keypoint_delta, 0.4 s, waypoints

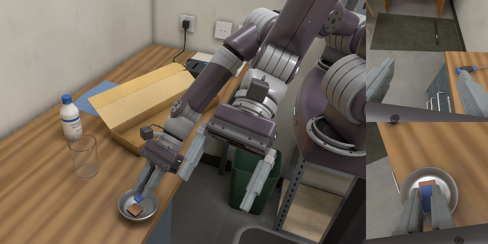R -68 556 498, -44 71 -54, -78 0 63, 17. L 66 324 303, -43 61 -66, -84 0 55, 93. Camera 615, 3 57 82, 100 -6 0

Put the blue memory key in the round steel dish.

R497518494506500494490500506 L501500501499499499500499499
